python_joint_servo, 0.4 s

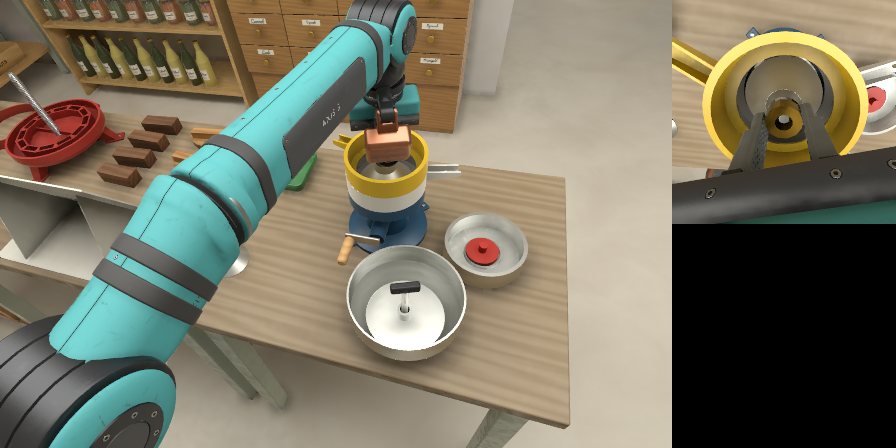R joints 19 22 70 0 88 150, 835 -269 213, 0 0 -100, 18 -98 0, 34. Camera 274 -343 721, 60 20 -78, 18 -98 -12
arm.servo_j([0.335, 0.386, 1.217, 0.001, 1.535, 2.621])
arm.gripper.move(0.034)

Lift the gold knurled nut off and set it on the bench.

arm.servo_j([0.335, 0.386, 1.216, 0.001, 1.537, 2.455])
arm.gripper.move(0.000)
